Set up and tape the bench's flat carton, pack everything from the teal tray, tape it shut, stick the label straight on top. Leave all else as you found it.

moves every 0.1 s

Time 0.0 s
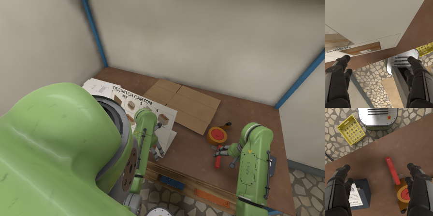C550 R580676314500600500428500569126t518426647i518574647m482574647r482426647e557630242 L483684338500600500572500431126t518574647i518426647m482426647r482574647e471635262 E544549

R500499499 L500499499
R509497500501499495500
R523494503503496488500
R541489507504493479500
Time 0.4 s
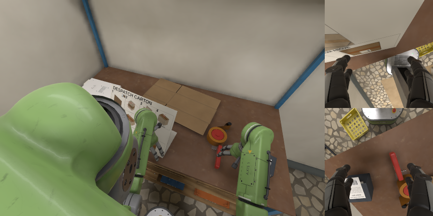C550 R587675315511599502426506567126t518426647i518574647m482574647r482426647e557630242 L483684338500600500572500431126t518574647i518426647m482426647r482574647e471635263 E544549

R555482510506491472500
R560474513507490467500
R559467516507489465500
R554459519506488465500
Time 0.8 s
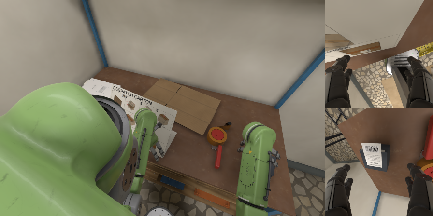C550 R612664322551585515426535557126t518426647i518574647m482574647r482426647e556631242 L483684338500600500572500431126t518574647i518426647m482426647r482574647e471635263 E544549

R549452520506487465500
R541446522506486465500
R533442523506485465500
R524438524505484465500
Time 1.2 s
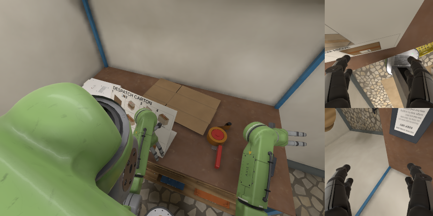C550 R627644331576557531436560548126t518426647i518574647m482574647r482426647e556632241 L483684338500600500572500431126t518574647i518426647m482426647r482574647e471635263 E544549

R516436525505483466500
R506436526504482466500
R497436526504482467500
R487438526503481467500
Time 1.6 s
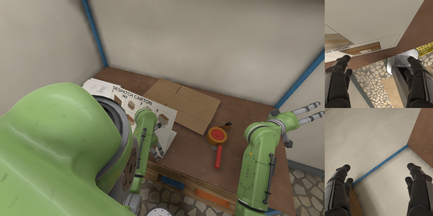C550 R631614344583512555462585538126t518426647i518574647m482574647r482426647e556633241 L483684338500600500572500431126t518574647i518426647m482426647r482574647e471635263 E544549

R479441525502480467500
R471446524501480468500
R465451523500479469500
R459461523499479471500
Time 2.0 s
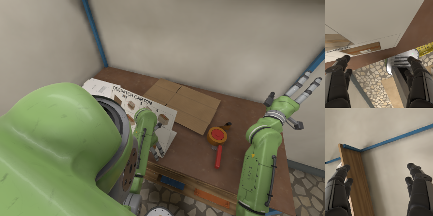C550 R618592355563480575492595531126t518426647i518574647m482574647r482426647e556634240 L483684338500600500572500431126t518574647i518426647m482426647r482574647e471635263 E544549

R457472521498479474500
R460482517498482479500
R469489510499487484500
R475494507499489488500
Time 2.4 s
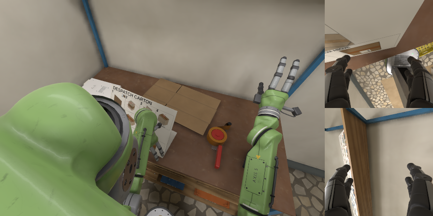C550 R604586361540470586510595529126t518426647i518574647m482574647r482426647e555630238 L483684338500600500572500431126t518574647i518426647m482426647r482574647e471635263 E544549

R477495507499490490500
R475494505499490489500
R465495505499487485500e497451492 Le500501500
R456497506498484481500t500501500i500499500m500499500r500501500
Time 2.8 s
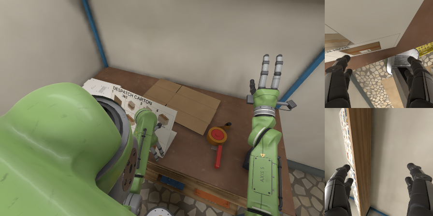C550 R591584365518465592525592530126t518426647i518574647m482574647r482426647e554613234 L483685338500600500572500431126t518574647i518426647m482426647r482574647e471636263 E544549

R455502508497483481500t500505501i500493502m500493502r500507502e501484501
R460506508496484483500t500502500i500498500m500498500r500502500e502495504
R470507508496487486500t500503501i500495502m500495502r500505502e503500507
R478507509496490489500t500510502i500485503m500485503r500515503
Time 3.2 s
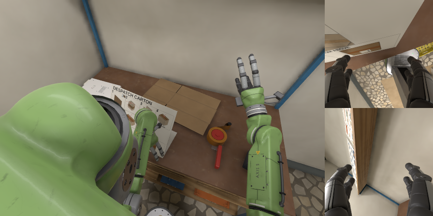C550 R577585368495468595538587532124t518429647i518570648m482570648r482430648e555609235 L483685338500600500572500431126t518574647i518426647m482426647r482574647e471636263 E544549

R483507510497491490500t500503499i500498499m500498499r500502499
R484507510497492491500t500503501i500495501m500495501r500505501
R485508509497492491500t500496498i500507497m500507497r500493497
R485509508496492491500t500502499i500501498m500501498r500499498
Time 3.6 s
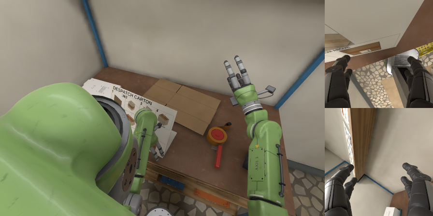C550 R569589373478474594546582533115t518434648i518564648m482564648r482436648e556607240 L483684338500600500572500431126t518574647i518426647m482426647r482574647e471636263 E544549

R486509508496493491500t500503499
R487509507496493491500t500506500i500498499m500498499r500502499
R487510506496493491500t500505500i500496500m500496500r500504500
R488510505496492491500i500496500m500496500r500504500e505500512 Le500499501
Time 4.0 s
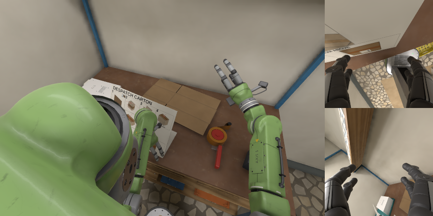C550 R563594376467483593553578534106t518440647i518562647m482562647r482438647e558604244 L483684338500600500572500431126t518574647i518426647m482426647r482574647e471636263 E544549

R488511505496492491500i500496500m500496500r500504500e505500512
R489511505495493491500t500501500i500496500m500496500r500504500e505498512
R489511504495493491500t500502500i500496500m500496500r500504500e504495511
R489512503495493491500t500505500i500495500m500495500r500505500e504498512 Le500500501
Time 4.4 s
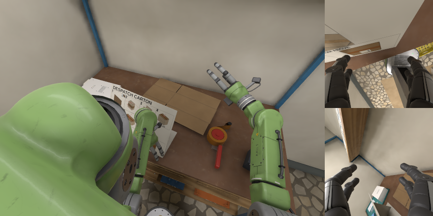C550 R558598379455494589559573535099t518442647i518557647m482557647r482443647e560603249 L483684337500600500572500431126t518574647i518426647m482426647r482574647e471635263 E544549

R490512502495493491500t500505500i500495500m500496500r500505500e505497512
R491511502495493491500t500505500i500495500m500495500r500505500e505497512 Le500499501
R492512502495493492500t500507500i500495500m500495500r500505500e505496512 Le500498501
R493512501495493492500t500503500i500495500m500495500r500505500e505496512 Le500497500
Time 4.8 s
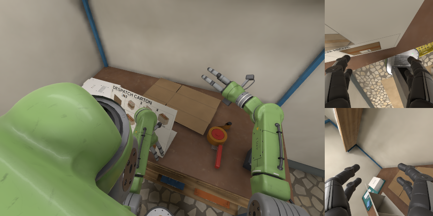C550 R554603380448504585563569536088t518448647i518552647m482552647r482448647e561602253 L483683337500600500572500431126t518574647i518426647m482426647r482574647e471634262 E544549

R494513500495493491500t500506500i500495500m500495500r500505500e504494511
R500499498500500500500t500502500i500495500m500495500r500505500e500500501
Rt500507500i500495500m500495500r500505500
Rt500501500i500495500m500495500r500505500
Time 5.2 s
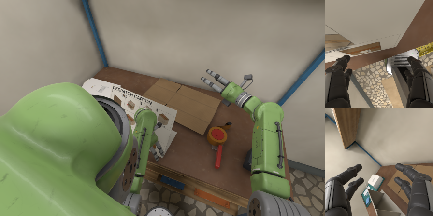C550 R553605380446507584564568536074t518455647i518545647m482546647r482455647e562602254 L482684337500600500572500431126t518574647i518426647m482426647r482574647e471634262 E544549

Rt500501500m500496500
Rt500501500
Rt500503500
Rt500505499i500490499m500490499r500510499 L500499500i500501500m500501500r500499500
Rt500500499i500499500m500499500r500501500 L500499499t500499500
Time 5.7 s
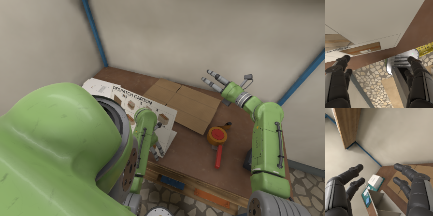C550 R553605380446507584564568536068t518458647i518541647m482541647r482459647e562602254 L483684338500600500572500431126t518574647i518426647m482426647r482574647e471634262 E544549

Rt500504500i500495500m500495500r500505500
Rt500509500i500493500m500493500r500507500
Rt500512500i500488500m500488500r500512500
Rt500512500i500488500m500488500r500512500
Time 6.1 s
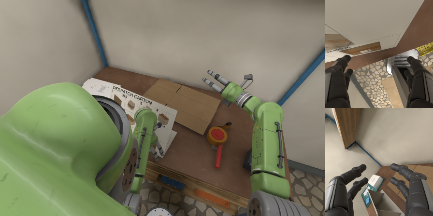C550 R553605380446507584564568536055t518464646i518535646m482535646r482465646e562602254 L483684338500600500572500431126t518573647i518427647m482427647r482573647e471634262 E544549

Rt500509500i500493500m500493500r500507500
Rt500510498i500486497m500486497r500514497
Rt500501500i500498500m500498500r500502500
Rt500503499i500496499m500496499r500504499
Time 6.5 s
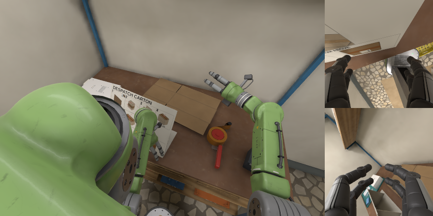C550 R553605380446507584564568536027t518477645i518520645m482520645r482480645e562602254 L483684337500600500572500431126t518573647i518427647m482427647r482573647e471634262 E544549

Rt500510497i500487496m500487496r500513496
Rt500500501i500499500m500499500r500501500e500499501 Le500505501
Rt500505499i500492498m500492498r500508498
Rt500495502i500509503m500509503r500491503
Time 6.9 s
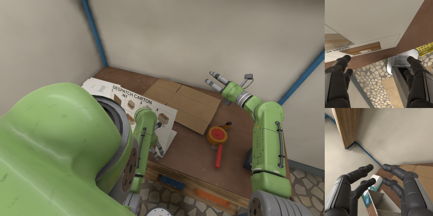C550 R553604380446507584564568536020t518480645i518516644m482516644r482484644e562601254 L483683337500600500572500431126t518573647i518427647m482427647r482573647e471634262 E544549

hold
hold
hold
hold
hold
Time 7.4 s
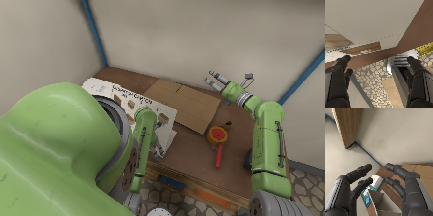C550 R553604380446507584564568536029t518477646i518523646m482523646r482477646e562601254 L483683337500600500572500431126t518573647i518427647m482427647r482573647e471634263 E544549

B501500506
B503501519
B506502534
B509503548
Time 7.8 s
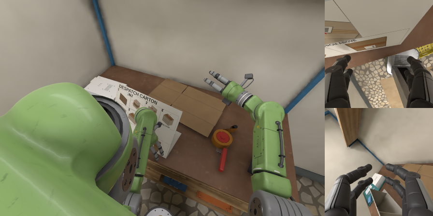C550 R553603380446507584564567536029t518477646i518523646m482523646r482477646e562601254 L483683338500600500572500431126t518573647i518427647m482427647r482573647e471634263 E544549

B511504560
B512504569
B513505575
B514505578
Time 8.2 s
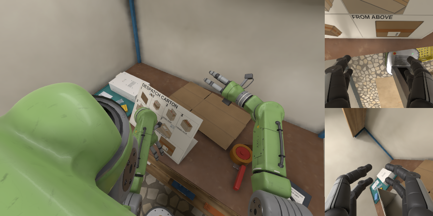C550 R553604380446507584564568536030t518477646i518523646m482523646r482477646e562601252 L482683337500600500572500431126t518573647i518427647m482427647r482573647e471634262 E544549

B514505578
B513504574
B512504567
B510503557
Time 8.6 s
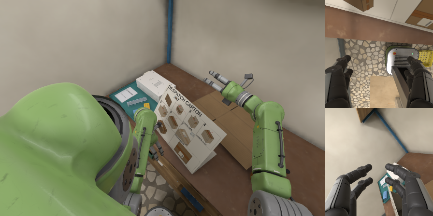C550 R553604380446507584564568536030t518477646i518523646m482523646r482477646e562601252 L482683337500600500572500431126t518573647i518427647m482427647r482573647e471634262 E544549

B508503545
L500499498 B506502531
B503501516
hold
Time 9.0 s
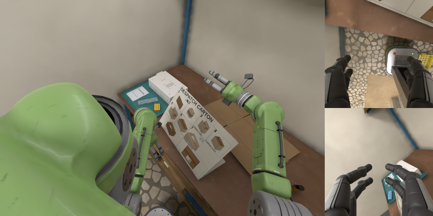C550 R553604380446507584564568536030t518477646i518523646m482523646r482477646e562601254 L483683337500600500572500431126t518573647i518427647m482427647r482573647e471634262 E544549

hold
hold
hold
hold
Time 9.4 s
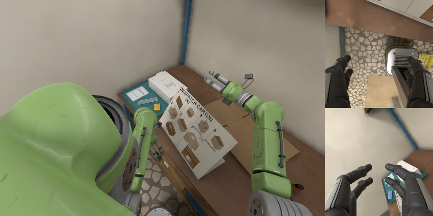C550 R553604380446507584564567536030t518477646i518523646m482523646r482477646e562601255 L483683338500600500572500431126t518573647i518427647m482427647r482573647e471634263 E544549

hold
E488501
E463505
E428509
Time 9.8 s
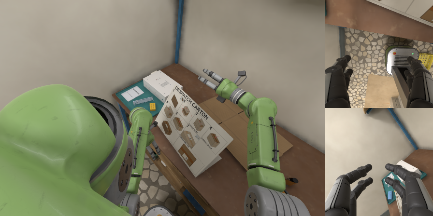C550 R542604384440507580562568541030t518477646i518523646m482523646r482477646e560600259 L475683336500600500577500436126t518573647i518427647m482427647r482573647e469634260 E539550

E396513
E377516
E374516
E391514
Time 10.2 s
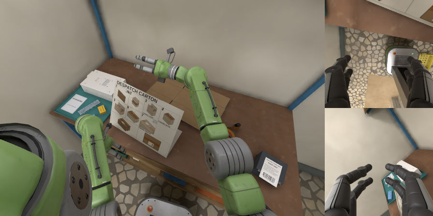C554 R465602387410507542535568565030t518477646i518523646m482523646r482477646e539599284 L428681313500600500598500480126t518573647i518427647m482427647r482573647e458633243 E512553

E423510
hold
hold
hold
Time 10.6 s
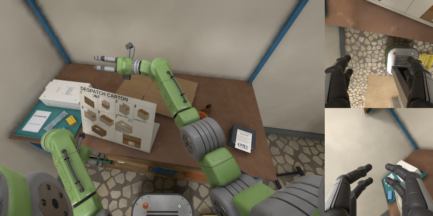C555 R435602377403507523522568570030t518477646i518523646m482523646r482477646e527599292 L413681297500600500600500500126t518573647i518427647m482427647r482573647e456632235 E500555

hold
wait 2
R502500499 L500499501i500501500m500501500r500499500
R503504498501498496500e500500504 L493500511t500495500i500505500m500505500r500495500
R505509497501495492500e500501506 L486500522t500498501i500503501m500503501r500497501e492502512
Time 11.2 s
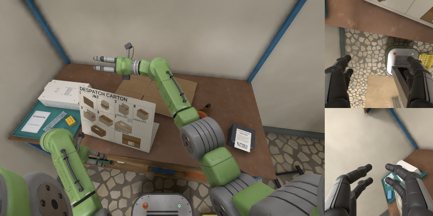C555 R435602377403509522522567571030t518477646i518523646m482523646r482477646e527599292 L411681299500600500600500500126t518572647i518429647m482429647r482571647e455632237 E500555

R505511497501494491500e500499508 L481500528t500489503i500516504m500516504r500484504e480500529
R505512497501494490500 L480500530t500502500i500498500m500498500r500502500e479501531
R505513496501494490500 L481500530
R506511495502494490500e499496509 L483499528501501500500t500507498i500490497m500490497r500510497e489499516
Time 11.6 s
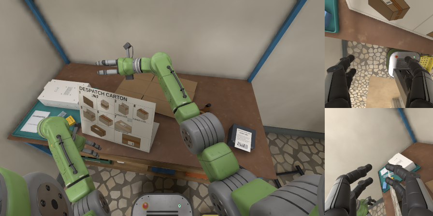C555 R437607375403521514525563574030t518477646i518523646m482523646r482477646e527597295 L404681311500600499600500500121t518570648i518432648m482432648r482568648e446632248 E500555

R506511495502493490500 L485496523502505500500
R506511495501493490500 L489494518502510499500t500500499i500498499m500498499r500502499
R506512496501494490500 L493493513504517498500
R506513496501494490500 L496494508506524496500t500499500i500501500m500501500r500499500
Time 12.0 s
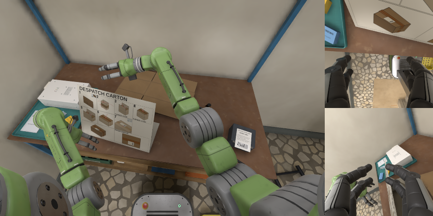C555 R439613374406535506526558577030t518477646i518523646m482523646r482477646e527594298 L398679319502600502599498487126t518572646i518428646m482428646r482572646e441630256 E500555

R506511496502494490500 L498494505506528496500
R506512496501494490500 L498494504506528496500t500498501i500502501m500502501r500498501
R505512496501494490500 L498494504506528496500t500499500i500501500m500501500r500499500
R505512496501494490500 L498494504506528495500
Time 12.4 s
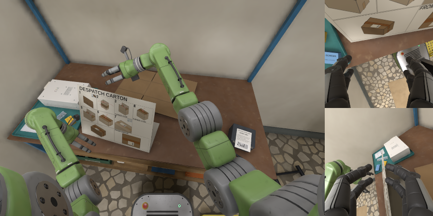C555 R441619372412547499527552581030t518477646i518523646m482523646r482477646e525591301 L397677322511599508586495449125t518570647i518429647m482429647r482571647e438630258 E500555

R505512496502494490500 L499493505506528495500t500497501i500506502m500506502r500494502
R505512496502494490500 L499493504506528495500t500499500i500501500m500501500r500499500
R505511496501494490500 L499492504506528496500t500497501i500505501m500505501r500495501
R505512496501494490500 L499492504506528496500t500500499i500499499m500499499r500501499
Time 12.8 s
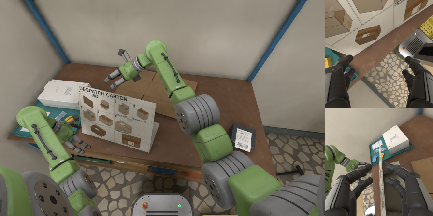C555 R442625371419559493527547584030t518477646i518523646m482523646r482477646e523587304 L397675324521597510558496419120t518568647i518433648m482433648r482567648e434628261 E500555

R505512496502494490500 L499493504506528496500t500497501i500503501m500503501r500497501
R505511495502494491500 L499493505506526496500t500492501i500511502m500511502r500489502
R504506496501496494500 L499495503504517497500t500501499i500499499m500499499r500501499
hold
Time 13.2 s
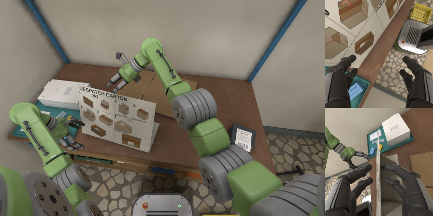C555 R444630370428568488526542587030t518477646i518523646m482523646r482477646e521584306 L397672326529595508527500404108t518563648i518439649m482439649r482561649e430626265 E500555

Lt500505499
hold
hold
R501499499
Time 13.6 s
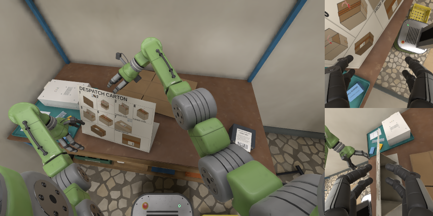C555 R444630370428569488526542587030t518477646i518523646m482523646r482477646e521584306 L396672326530595508527500404120t518568647i518433647m482433647r482567647e430626265 E500555

L501499499
L502498498
hold
hold
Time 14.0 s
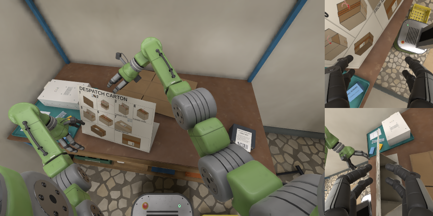C555 R444630370428569488526542587030t518477646i518523646m482523646r482477646e521584306 L397672326530595508527500404120t518568647i518433647m482433647r482567647e430626264 E500555

hold
R500507494e500509498
R498515490t500503499i500494498m500494498r500506498e500521494 Le499500501
R498520487t500501500i500498500m500498500r500502500
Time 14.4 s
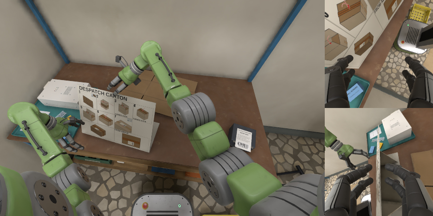C555 R444633368428569488526542587026t518479646i518520646m482520646r482480646e521587305 L397671326530595508527500404120t518568647i518433647m482433647r482567647e430625264 E500555

R498518488t500502500i500496499m500496499r500504499
R498519487t500508498i500489497m500489497r500511497
R498519488t500500501i500501501m500501501r500499501
R499512492t500505499i500493498m500493498r500507498
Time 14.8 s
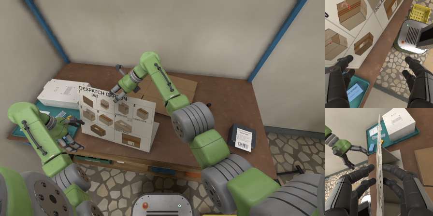C555 R442641363428569488526542587018t518482646i518516645m482516645r482484645e521594301 L397671326530595508527500404120t518568647i518433647m482433647r482567647e430625264 E500555

Rt500498501i500504502m500505502r500495502
hold
Rt500500501m500501502r500499502
Rt500503501i500501501m500497501r500503501
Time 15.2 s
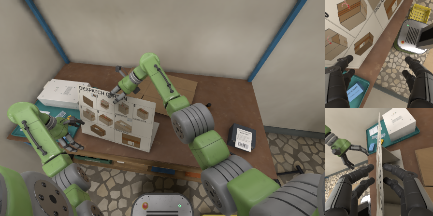C555 R442641363428569488526542587020t518482646i518518646m482518646r482482646e521594301 L397671326530595508527500404120t518568647i518433647m482433647r482567647e430625264 E500555

Rt500504500
Rt500505500m500495500r500505500
Rt500505500m500495500r500506500
Rt500504500m500494500
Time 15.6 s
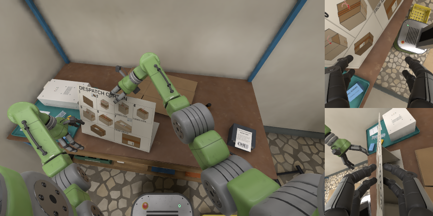C555 R442641363428569488526542587013t518489647i518518647m482512647r482489647e521594301 L397671326530595508527500404120t518568647i518433647m482433647r482567647e430625264 E500555

Rt500505500m500494500r500506500
Rt500505500m500499500r500506500
Rt500505500m500501499r500505500
Rt500501499i500496499m500495498r500503498
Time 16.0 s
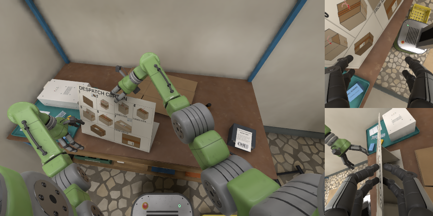C555 R442641363428569488526542587008t518494647i518518647m482511647r482494647e521594301 L397671326530595508527500404120t518568647i518433647m482433647r482567647e430625264 E500555

R501498497t500505497i500488496m500485494r500510494
R500495493t500510493i500479491m500476489r500518489
R498490488500498500500t500514492i500477489m500472485r500524486
R497487485500497500500i500481491r500524486
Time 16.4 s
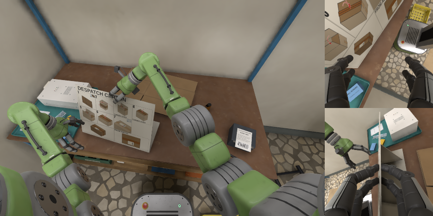C555 R441639360428569487524542587000t518496644i518510644m482508646r482495646e521595299 L397671326530595508527500404120t518568647i518433647m482433647r482567647e430625264 E500555

R496487484500496500500i500483491
R496486482500496501500i500483492
R496484482499496501500
R497478485499497500500i500484492
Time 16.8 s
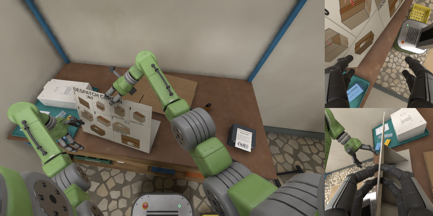C555 R440634354429568484520542588000t518496644i518509644m482508646r482495646e521594296 L397671326530595508527500404120t518568647i518433647m482433647r482567647e430625264 E500555

R498471490 L501499499
R500464494500498500500
R501462497
R502465499
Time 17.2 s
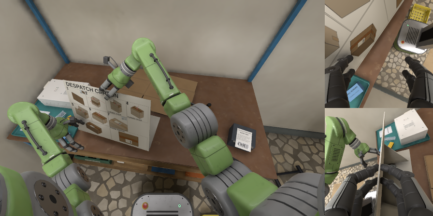C555 R439622352429569483518542589000t518496644i518510644m482508646r482495646e521588295 L397671326530595508527500404120t518568647i518433647m482433647r482567647e430625264 E500555

R501473499
R501484499
R501494498
Rr500525485
hold
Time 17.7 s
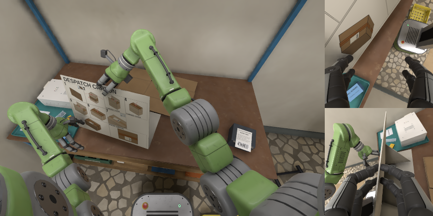C555 R439615352430569482518542589000t518496645i518509644m482508646r482494646e520584296 L397671326530595508527500404120t518568647i518433647m482433647r482567647e430625264 E500555

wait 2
R502498498
R503498497
hold
R502498498
Ri500485493
hold
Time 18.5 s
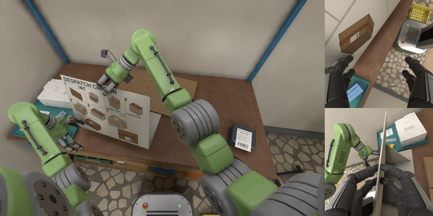C555 R439614352429569482518542589000t518496645i518509644m482508646r482495646e520584295 L397671326530595508527500404120t518568647i518433647m482433647r482567647e430625264 E500555

R507498500499502500500
R519498504499505501500e509513498 Le499499501
R534497508500508501500
R548496512500512500500
